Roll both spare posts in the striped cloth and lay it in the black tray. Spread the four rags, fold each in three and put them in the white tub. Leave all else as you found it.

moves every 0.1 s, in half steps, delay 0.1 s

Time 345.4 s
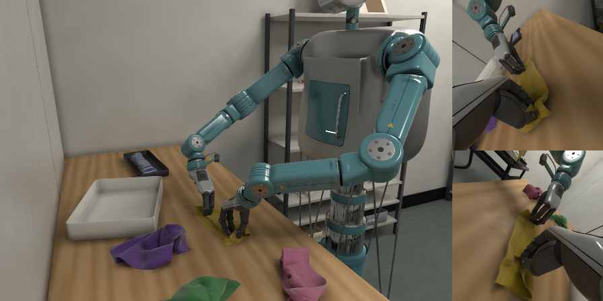C517 R480628509500600500531500405000t516543622i520556625m504555624e512553580 L502628474499600500570501428012t515466624i521439625m504438625e584562440

L506508494t501512501i500491501m500491501
L508510494t501511500i500491500m500492500
Lt501512500i500491500m500491500
L506510496i500492500
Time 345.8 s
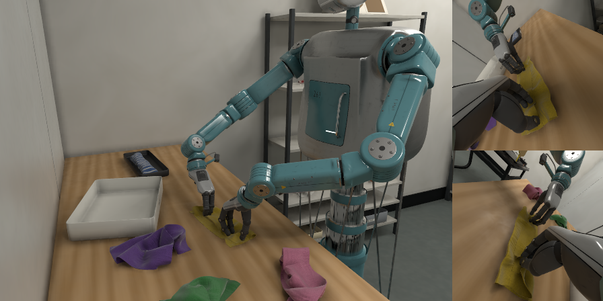C517 R480628509500600500531500405000t516543622i520556625m504555624e512553580 L503628473499600500570501428032t515477624i521430625m504430625e585562439

L506508496t500510500i500491500m500492500
L506508496i500492500m500493501
R502502502 L504500496t500501500i500496500m500496501
R504494504e493492512 L504486496t500489500i500505500m500502501
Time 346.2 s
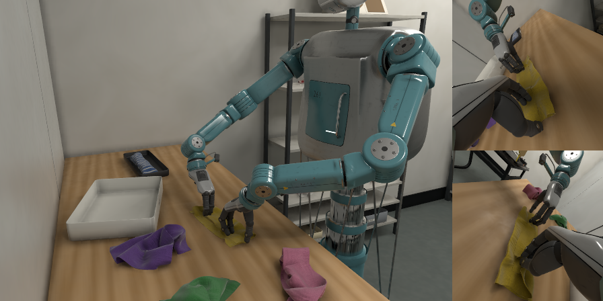C517 R480628509500600500531500405000t516543622i520556625m504555624e512553580 L504628472499600500570501428050t515488624i521423625m504423624e586562438

R506482504e489490523 L502470496t501478498i500513499m500507499
R508472504e487488529 L502458496t502471494i499518497m500511498
R508466504t502518492 L502458496t501478495i499514497m500509498
R508460504 L504460492500498500500t499511502i500493501m500498501
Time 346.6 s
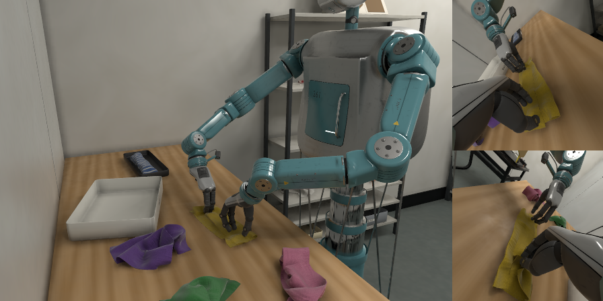C517 R481625510500600500531500405000t516543622i519556625m504553623e510551584 L504623471500600500570500428024t516469622i521433624m504428624e587560435

R508454504500502498500 L504462492500496500500i501488503
R510448501500504500500 L505464490500494500500
R510444501500504500500t502518492 L509464487500492500500
R512440499 L511464485500492498500
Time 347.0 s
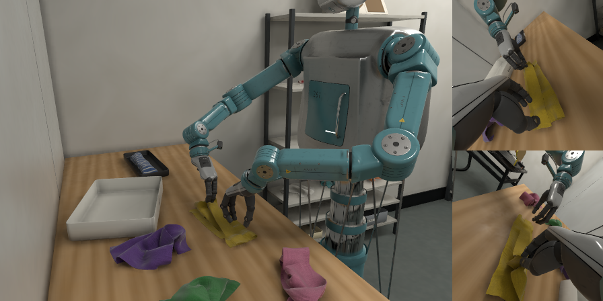C517 R483616510500600500530500404000t516544622i519556625m504553623e507548591 L505615469500600500572500430036t515478624i521427625m504426625e589558432

R512436497500504498500 L515464485500492498500
R512432497i500483493 L515464483500492500500
R512426495500504500500e483464519 L517466483500492500500
R514424493500504500500m500496498 L521470481500492500500
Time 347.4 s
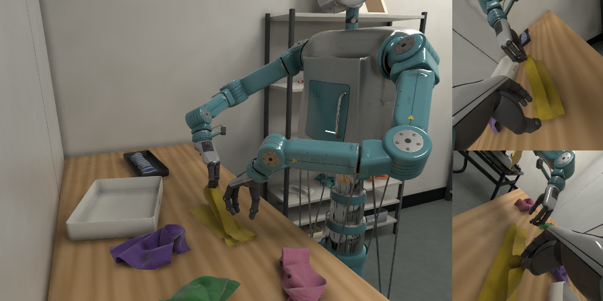C517 R485602510500600500527500404000t516544622i519556625m504553623e505543596 L508607466500600500576500435039t515480624i521426625m504426625e592556427

R514422493500504500500 L523472481502492500500
R512420493 L523474479502492500500
R512418491500502498500t503519491m501496498 L523478479500492500500
R513420489500504498500 L525482479500492500500
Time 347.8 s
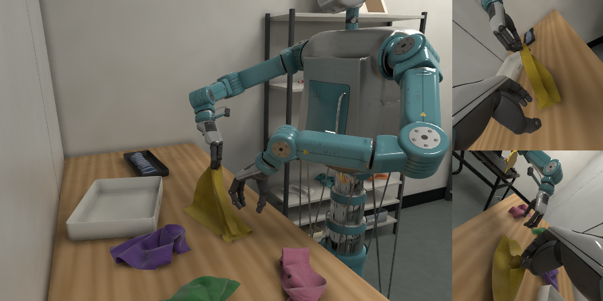C517 R488588509499600500525500403000t515544622i518556625m504553623e502535599 L512602463500600500579500439039t515480624i521426625m504426625e598553423

R511422489500504500500 L525486479500492500500
R512424491 L525488479500494498500
R510428491500502500500e490460495 L523492479500494498500
R509432489 L521494481
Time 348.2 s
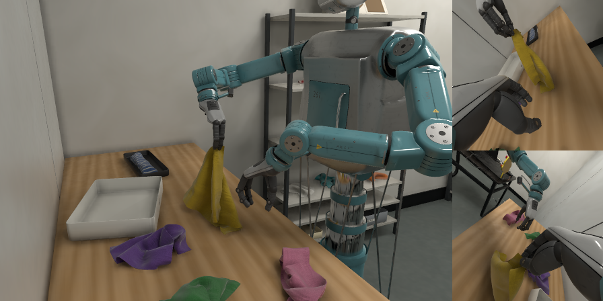C517 R490570507500600500522500403000t516544622i518556625m504553623e499528598 L517598458500600500583500444039t515480624i521426625m504426625e604550419

R508450492500502498500 L515496485500496500500
R504476496 L508498494
R500496500
hold
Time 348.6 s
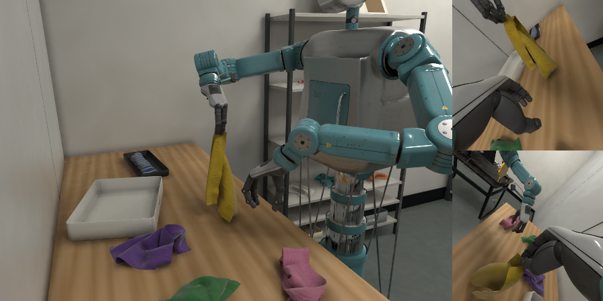C517 R492559505500600500521500402000t516544622i518556625m504553623e498523597 L521597455500600500584500446039t515480624i521426625m504426625e608549418

R500500500
hold
hold
hold
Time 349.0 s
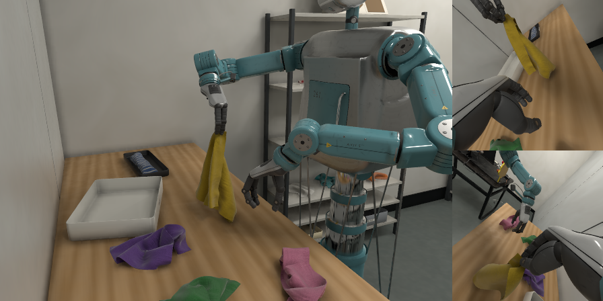C517 R492559505500600500521500402000t516544622i518556625m504553623e498523597 L521597455500600500584500446039t515480624i521426625m504426625e608549418

hold
hold
hold
hold
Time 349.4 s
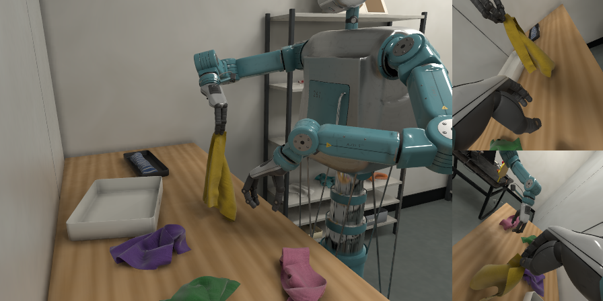C517 R492559505500600500521500402000t516544622i518556625m504553623e498523597 L521597455500600500584500446039t515480624i521426625m504426625e607549418

hold
hold
hold
hold
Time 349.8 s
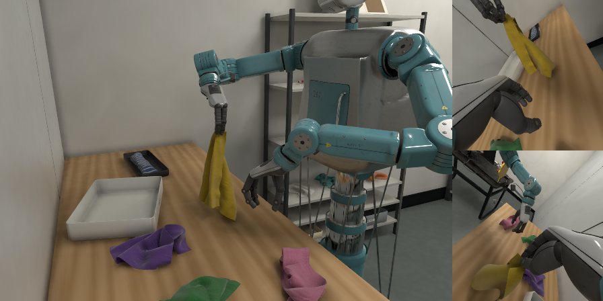C517 R492559505500600500521500402000t516544622i518556625m504553623e498523597 L521597455500600500584500446039t515480624i521426625m504426625e607549418

hold
hold
hold
hold
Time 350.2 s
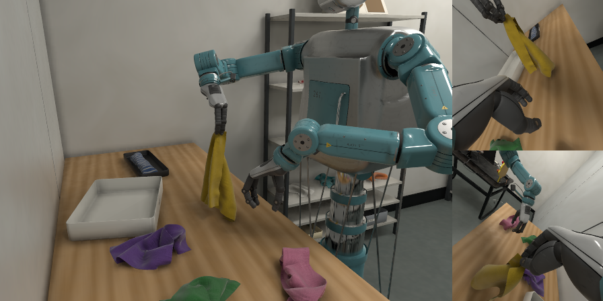C517 R492559505500600500521500402000t516544622i518556625m504553623e498523597 L521597455500600500584500446039t515480624i521426625m504426625e607549418

hold
hold
hold
hold
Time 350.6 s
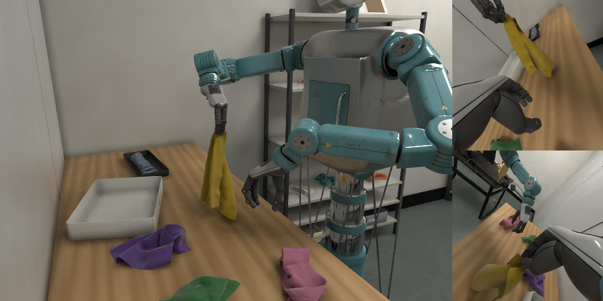C517 R492559505500600500521500402000t516544622i518556625m504553623e498523597 L521597455500600500584500446039t515480624i521426625m504426625e607549418

hold
hold
hold
hold
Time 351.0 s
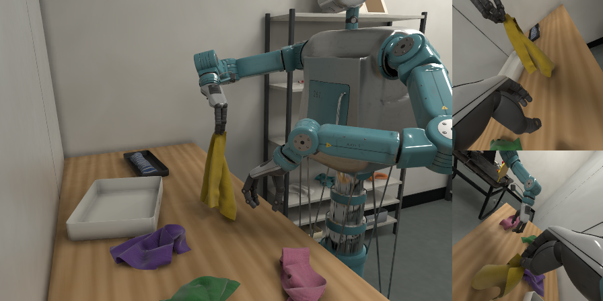C517 R492559505500600500521500402000t516544622i518556625m504553623e498523597 L521597455500600500584500446039t515480624i521426625m504426625e607549418

hold
hold
hold
hold
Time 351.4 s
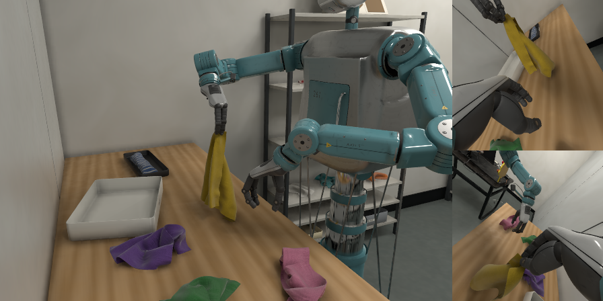C517 R492559505500600500521500402000t516544622i518556625m504553623e498523597 L521597455500600500584500446039t515480624i521426625m504426625e607549418

hold
hold
hold
hold
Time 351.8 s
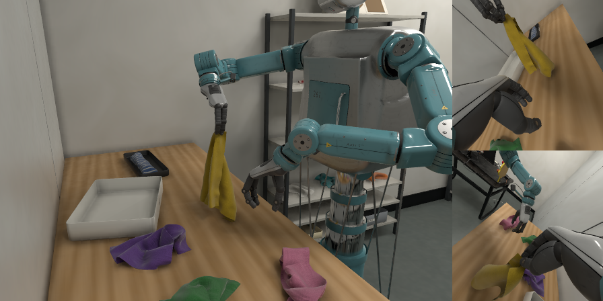C517 R492559505500600500521500402000t516544622i518556625m504553623e498523597 L521597455500600500584500446039t515480624i521426625m504426625e607549418

hold
hold
hold
hold
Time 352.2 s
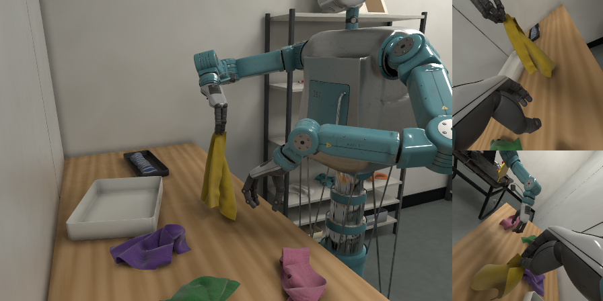C517 R492559505500600500521500402000t516544622i518556625m504553623e498523597 L521597455500600500584500446039t515480624i521426625m504426625e607549418

hold
hold
hold
hold
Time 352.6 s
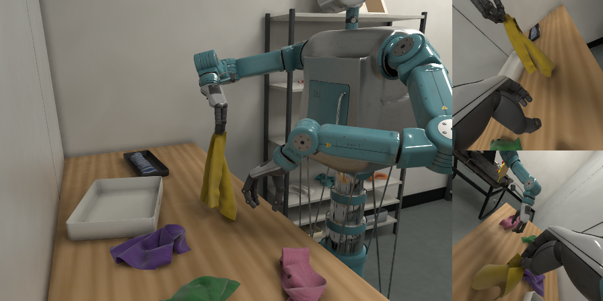C517 R492559505500600500521500402000t516544622i518556625m504553623e498523597 L521597455500600500584500446039t515480624i521426625m504426625e607549418

hold
hold
hold
hold
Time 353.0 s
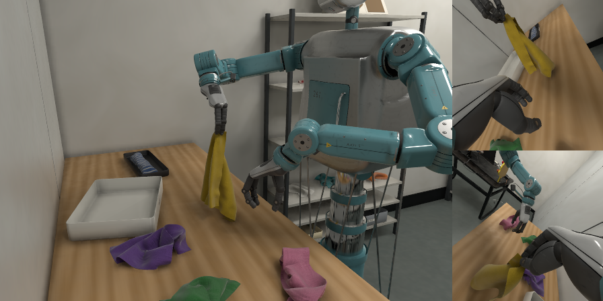C517 R492559505500600500521500402000t516544622i518556625m504553623e498523597 L521597455500600500584500446039t515480624i521426625m504426625e607549418

hold
hold
hold
hold
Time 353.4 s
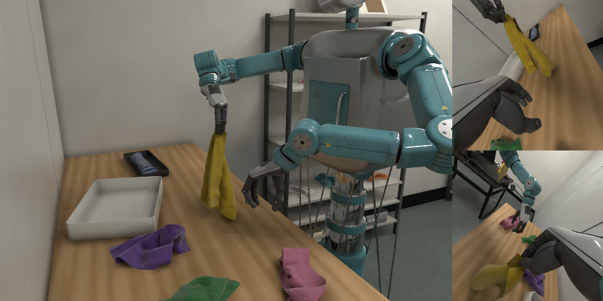C517 R492559505500600500521500402000t516544622i518556625m504553623e498523597 L521597455500600500584500446039t515480624i521426625m504426625e607549418

hold
hold
hold
hold
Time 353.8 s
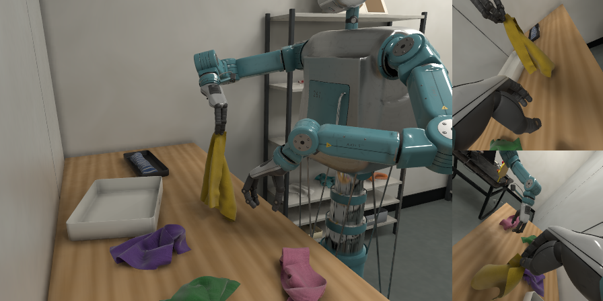C517 R492559505500600500521500402000t516544622i518556625m504553623e498523597 L521597455500600500584500446039t515480624i521426625m504426625e607549418

hold
hold
hold
hold
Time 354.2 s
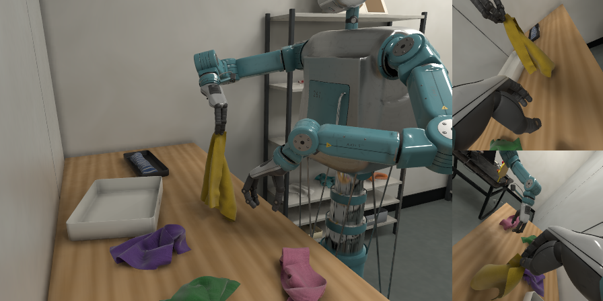C517 R492559505500600500521500402000t516544622i518556625m504553623e498523597 L521597455500600500584500446039t515480624i521426625m504426625e607549418

hold
hold
L480500501508496498500
L462500502516492495500t500501500i500499500m500499500
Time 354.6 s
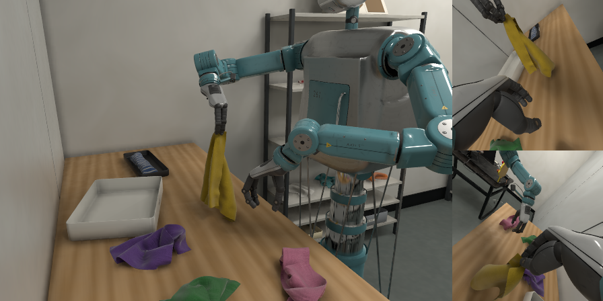C517 R492559505500600500521500402000t516544622i518556625m504553623e498523597 L521597455500600500584500446039t515480624i521426625m504426625e607549418

L450500505522490493500
L448502507524488493500
L448502509526486493500
L448504511528486493500
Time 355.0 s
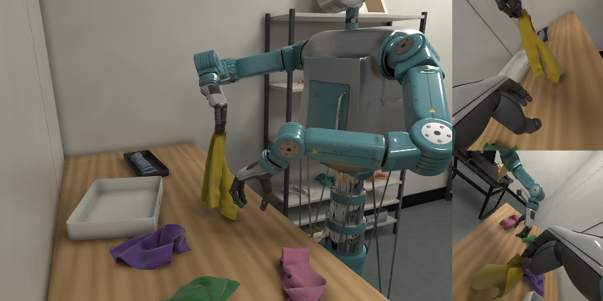C517 R492559505500600500521500402000t516544622i518556625m504553623e498523597 L512597456504599514588503452041t515481624i521425625m504425625e599551421

L449504515530486492500
L449506519532484490500
L451508521532484490500
L455510522532484490500t500501500i500499500m500499500
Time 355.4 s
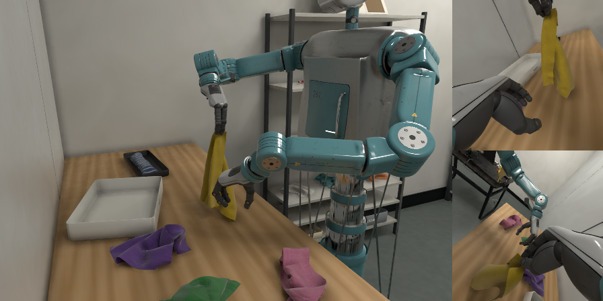C517 R492559505500600500521500402000t516544622i518556625m504553623e498523597 L502598459508594533592506461041t515481624i521425625m504425625e590554427

L457510524532484490500
L461510526534482490500
L466512530534482490500
L470514532534482490500t500501500
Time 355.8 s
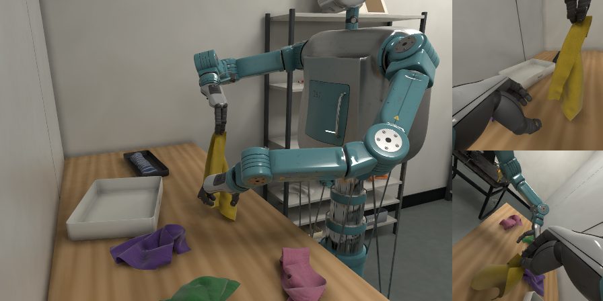C517 R492559505500600500521500402000t516544622i518556625m504553623e498523597 L492599466510581558597506475042t515482624i521425626m504424625e581556435

L472516536534484490500
L476516535534484490500
L480516537532484490500
L482516537528486491500
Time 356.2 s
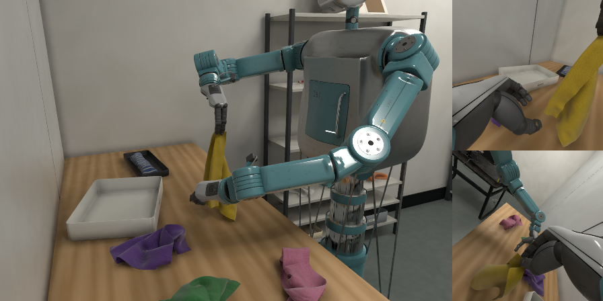C517 R492559505500600500521500402000t516544622i518556625m504553623e498523597 L487601473508566575599504486043t515482624i521425626m504424625e575559444

L486518539518490493500
L492520540506496498500
L498524542
L504528542
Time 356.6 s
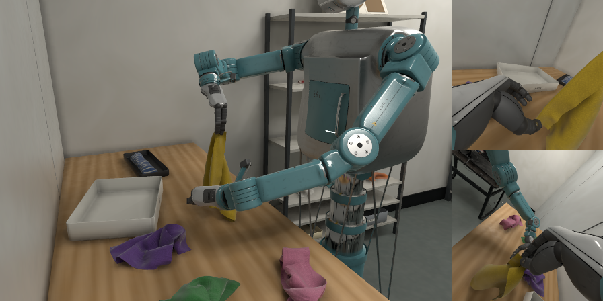C517 R492559505500600500521500402000t516544622i518556625m504553623e498523597 L483605482504552585600500495043t515482624i521425626m504424625e572561450

L506528540
L506524534
L503514522
L502506508
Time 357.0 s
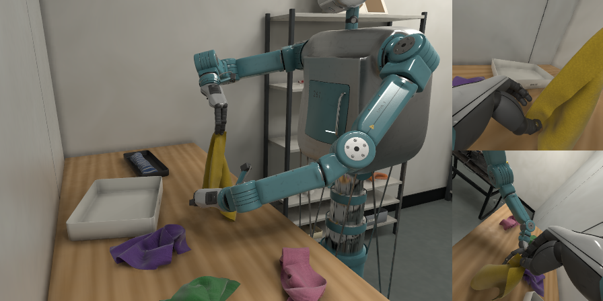C517 R492559505500600500521500402000t516544622i518556625m504553623e498523597 L484610490504553585600500495043t515482624i521425626m504424625e573563455

hold
Lt500497500i500502500m500502500
Lt500496500i500503500m500501500
Lt500498500i500502500m500502500
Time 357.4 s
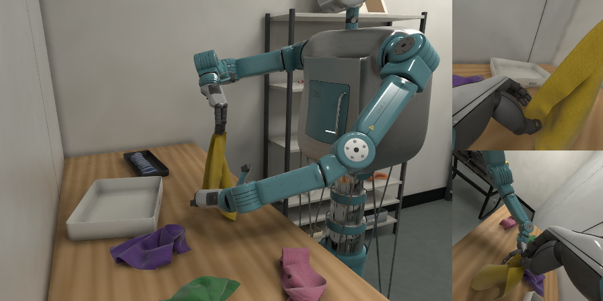C517 R492559505500600500521500402000t516544622i518556625m504553623e498523597 L484611491504553585600500495043t515482624i521425626m504424625e573564455

Lt500496500i500503500
Lt501491499i500506499m500504500
Lt500497500i500503500m500504500
Lt500495499i500504499m500502500
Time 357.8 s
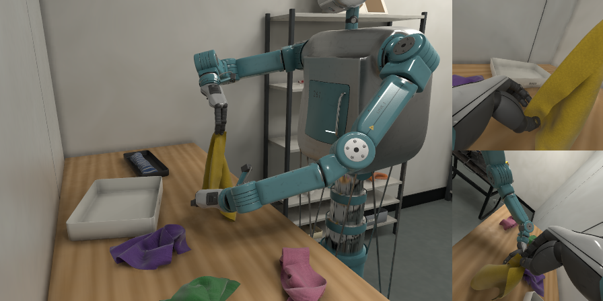C517 R492559505500600500521500402000t516544622i518556625m504553623e498523597 L484611491504553585600500495031t516475624i521430625m504428625e573564455

Lt499502500i500499500m500501500
Lt500500501i500502500m500502500
Lt500500501i500500501m500501500
Lt501492498i500505499m500503499
Lt500499500i499500500m500500501
Lt500493499i500504499m500502500
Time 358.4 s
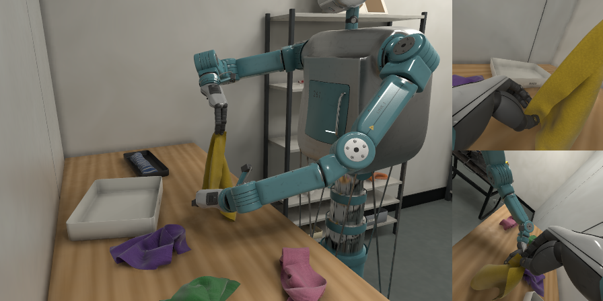C517 R492559505500600500521500402000t516544622i518556625m504553623e498523597 L484611491504553585600500495024t516471624i521434625m504431625e573564455

Lt499502501i500500501
Lt500501500i500499500
Lt501493498i500505499m500504499
Lt500499500i500502500m500502500
Lt500498500i500501500m500501500
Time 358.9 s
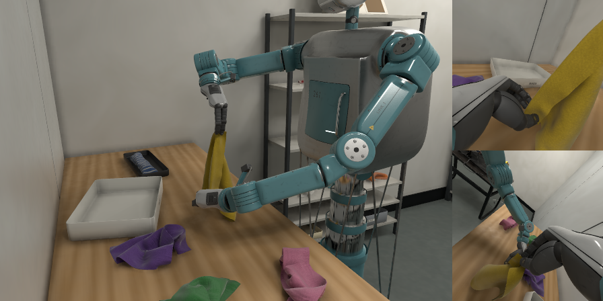C517 R492559505500600500521500402000t516544622i518556625m504553623e498523597 L484611491504553585600500495021t515470624i521435625m504433625e573564455

Lt500494498i500504499m500502499
Lt500502500i500499500m500499500
Lt500497500i500503500m500501500
Lt501490497i500507498m500504499
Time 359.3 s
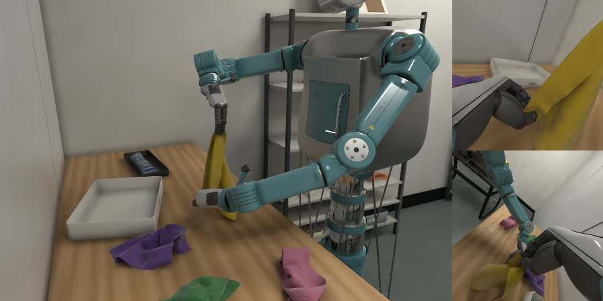C517 R492559505500600500521500402000t516544622i518556625m504553623e498523597 L484611491504553585600500495013t516465622i521439624m504435624e573564455

Lt502480492i499514495m500507497
Lt502481492i499513495m500508497
Lt501487495m500505499
hold
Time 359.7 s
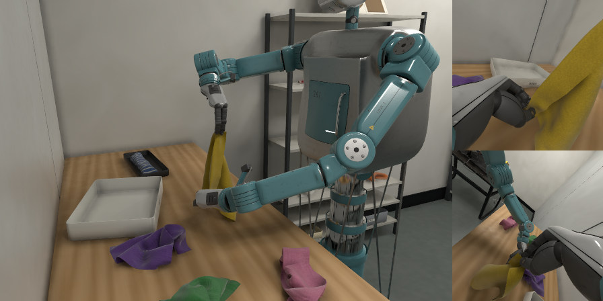C517 R492559505500600500521500402000t516544622i518556625m504553623e498523597 L484611491504553585600500495001t516458620i521444623m504440623e573564455

Lt502487494i500510496m500502500
Lt502486494i500512496m500503499
hold
Lt501486494m500503500
Lt501485494i499513495m500503500
hold
Lt501484493i499514495m501503499
Lt501484493
R494502502 L503496490496498500500t501483493m500503499
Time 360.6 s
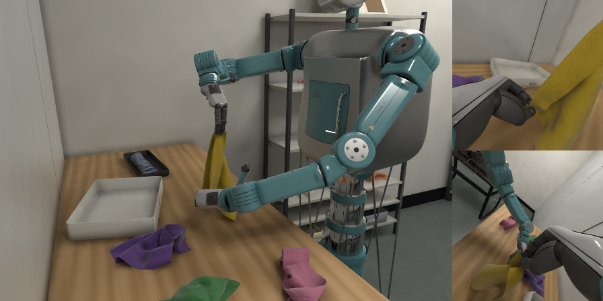C517 R492559505500600500521500402000t516544622i518556625m504553623e498523597 L484611491504553585600500495000t517456621i521443624m504445623e573564455

R486504509 L507488474490496501500i498515494m500504499e526504465
R479508513500498500500 L512480461486492499500e537502450
R473508513 L514474455484490499500t502482492i498516494m500505498e541498446
R469508516500496500500 L514468453482490499500t502482492
